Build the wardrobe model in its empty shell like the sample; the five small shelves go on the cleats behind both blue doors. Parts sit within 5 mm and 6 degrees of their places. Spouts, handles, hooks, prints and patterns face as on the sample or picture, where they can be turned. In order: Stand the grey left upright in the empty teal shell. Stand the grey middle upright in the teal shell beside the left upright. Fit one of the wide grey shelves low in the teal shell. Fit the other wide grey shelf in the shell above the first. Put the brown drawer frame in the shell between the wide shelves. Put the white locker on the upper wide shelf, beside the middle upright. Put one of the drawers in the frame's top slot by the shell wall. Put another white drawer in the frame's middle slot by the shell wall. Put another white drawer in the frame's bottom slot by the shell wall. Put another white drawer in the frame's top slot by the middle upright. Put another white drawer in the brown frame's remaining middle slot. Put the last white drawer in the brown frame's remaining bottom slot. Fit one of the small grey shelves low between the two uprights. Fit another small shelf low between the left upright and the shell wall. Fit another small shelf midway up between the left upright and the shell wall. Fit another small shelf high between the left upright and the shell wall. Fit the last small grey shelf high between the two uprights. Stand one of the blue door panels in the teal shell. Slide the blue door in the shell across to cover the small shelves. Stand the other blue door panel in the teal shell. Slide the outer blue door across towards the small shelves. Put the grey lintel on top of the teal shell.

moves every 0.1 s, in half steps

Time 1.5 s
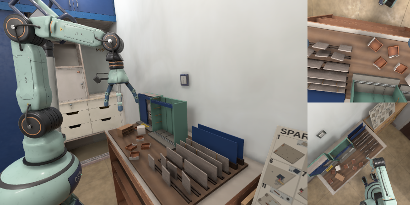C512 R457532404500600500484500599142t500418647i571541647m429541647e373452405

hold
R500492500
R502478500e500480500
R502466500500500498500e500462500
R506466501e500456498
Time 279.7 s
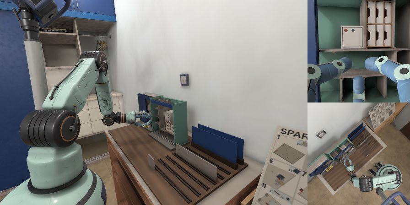C512 R484573468598515512481586548022t500480647i517509647m483510646e424483433

R504506448537546523500
R504508448538546525500
R504508448536546525500
R504508450533546524500
R506508450535546524500
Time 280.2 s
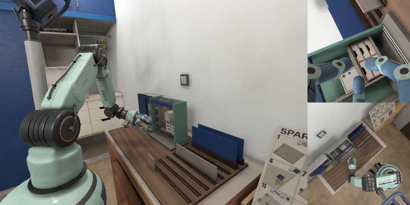C512 R484576453591537480493560579022t500480647i517509647m483510646e426476427

R506508448536546525500
R505506446536544525500
R505506446533544524500
R506506448533544524500
R505508446535544524500
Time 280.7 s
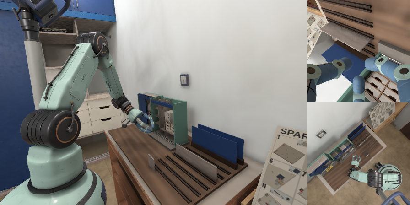C512 R485579438567565464519532593022t500480647i517509647m483510646e433466414

R505508446535544524500
R505506446535544524500
R505506444535546524500
R505508444533544524500
R507508445536544525500
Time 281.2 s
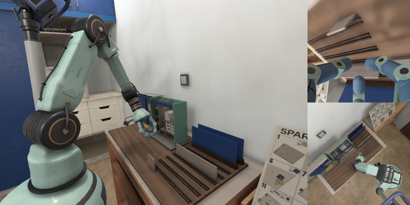C512 R485582423535588468553509584022t500480647i517509647m483510646e439458398

R507508444536544525500
R507508442535544524500
R505510442533544524500
R504516448531540522500
R504522456528534517500
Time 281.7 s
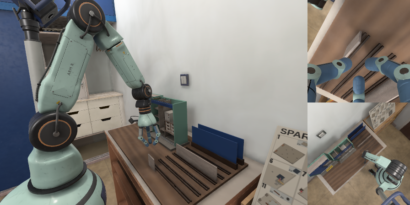C512 R485586409506599491582501558022t500480647i517509647m483510646e443453382

R502528471518524511500
R502528487507512507500
R499520496
R500506500500500500500
R498500500
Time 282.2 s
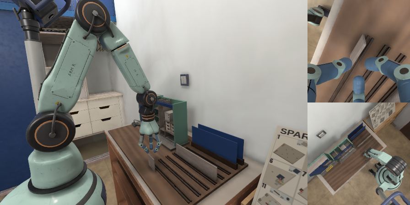C512 R485591405500600500588501548022t500480647i517509647m483510646e448455381

R498500500
hold
hold
R500512500
R500524500
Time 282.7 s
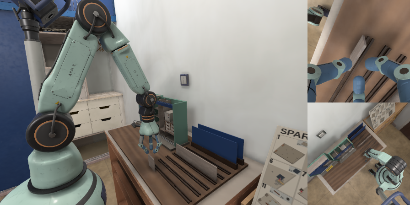C512 R485593405500600500588501548022t500480647i517509647m483510646e448455381

R500530500
R500530500
R500526500
R500522500
R500518500
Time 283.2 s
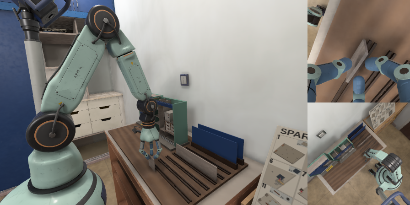C512 R485600405500600500588501548022t500480647i517509647m483510646e454459385

R500516500
hold
hold
hold
hold
R498500500t500505500i495498500m504498500
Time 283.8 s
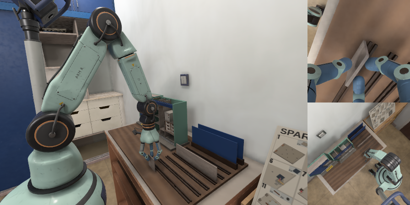C512 R485601405500600500588500548022t500481647i516509647m483510646e456460386

hold
Rt500505500i495498500
R500500498t500505500i495497500m504497500
Rt500505500i495497500m504498500
Rt500505500i495497500m504498500
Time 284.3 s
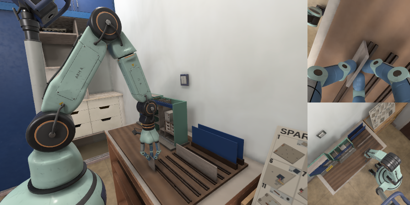C512 R485601405500600500588500548008t500488647i510506647m489507647e455460386

Rt500500499i499499499m504497500
Rm504497500
Rm504496500
R500492500t500501500m505496500
R498480500t500505498i494496497m505496496
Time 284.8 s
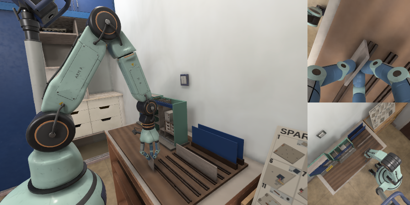C512 R485600405500600500588500548005t500486647i509506646m494504648e455460386

R498456500t500514493i484490490m515491489
R500436500t500522487i475485481m523486480
R500418502498498498500t500523485i475485479m525485478
R497414507493494497500t500522486i475485479
R494432520484484491500m525485478
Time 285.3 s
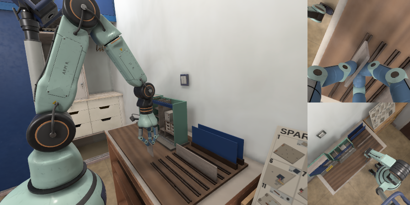C512 R484581406502600496586500551000t500489646i505504645m495504645e441451377

R492458530473474485500i476485480
R492476542464468481500
R491486547459464478500
R491490547456460476500
R491490545458460476500
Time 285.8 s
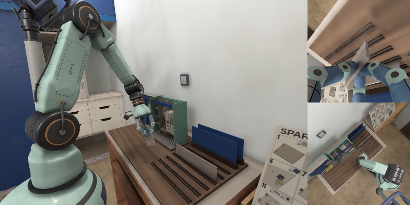C512 R483575416528590466565508575000t500489646i505504645m495504645e436453387

R489490547458460474500
R489492545458460474500
R490492543458460476500
R490492543456460476500
R488492541458462476500
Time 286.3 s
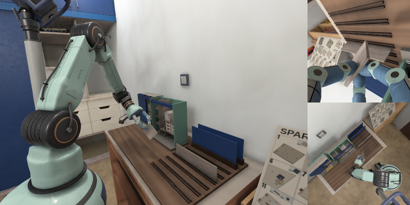C512 R481571428562563452538530588000t500489646i505504645m495504645e432461407

R488492543458462476500
R490494543458460474500
R490494541456460474500
R490492541456460476500
R491492538458462476500
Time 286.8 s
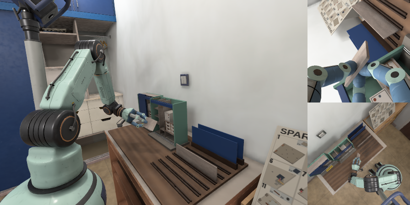C512 R480568440588528462516558580000t500489646i505504645m495504645e425473424

R491492538458462476500
R491492538458460474500
R491492538458460476500
R491492538456460476500
R493490538456460474500
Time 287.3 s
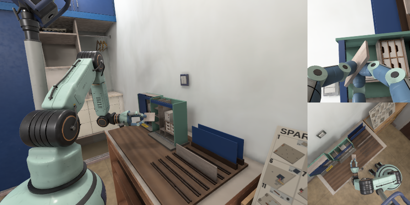C512 R478565451600496493507583555000t500489646i505504645m495504645e419483433

R493490538458460474500
R493492538458460476500
R495490538458460476500
R495490538458460476500
R499490535461462477500
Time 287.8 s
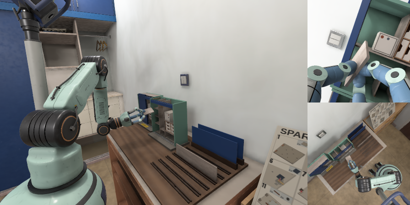C512 R476561463592480534513597523000t500489646i505504645m495504645e422488437

R511494535468470482500
R525498534477478486500
R533502530488488492500
R533504522
R519504513
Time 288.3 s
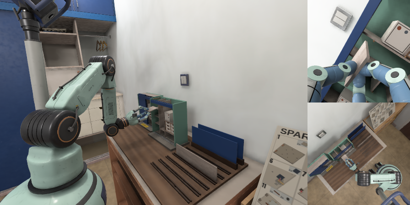C512 R482561471584478549519598511000t500489646i505504645m495504645e432489435

R507502503
hold
hold
R509500502496498501500
R520500506492494500500
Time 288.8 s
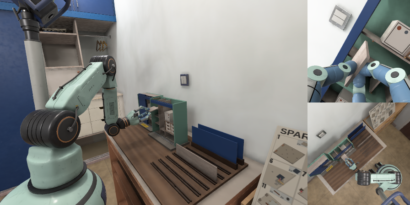C512 R484562472584479551519598509000t500489646i505504645m495504645e434489435

R527498511
R529498514496498501500
R530500518
R530500518
R532500518
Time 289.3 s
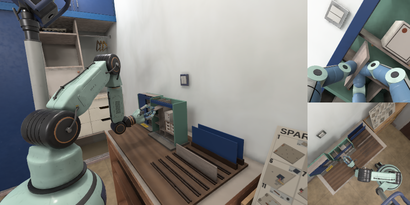C512 R492561476583481552519598507000t500489646i505504645m495504645e440488432

R532500518
R532500518
R530502518
R525502513
R516502509
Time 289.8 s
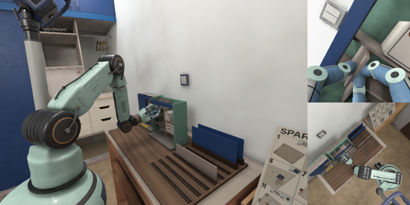C512 R500562481583481552519598507000t500489646i505504645m495504645e444489431

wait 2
R500500500
hold
Rt500516491i481488486m520488485
Rt500506497i493496496m507496496
Rt500499500i501500500m499500500
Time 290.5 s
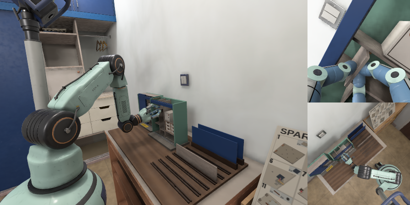C512 R500562481583481552518598507001t500489646i505504645m495504646e445489431

Rt500497500i503501500m497502500
Rt500496500i504502500m496502500
Rt500493500i507503501m492504500
Rt500493500i507503501m492504500
Rt500498500i506503501
